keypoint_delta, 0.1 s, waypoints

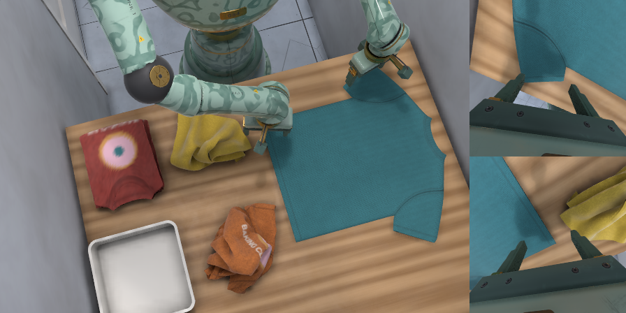R 67 1238 388, 0 100 0, -100 0 3, 88. L 328 1232 546, 0 100 0, -85 0 -52, 88. Base. Camera 1302, -1 97 25, 100 1 0

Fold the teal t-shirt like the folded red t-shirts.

R502508506484499469516500528 L505510508530500483473499519 B500500500
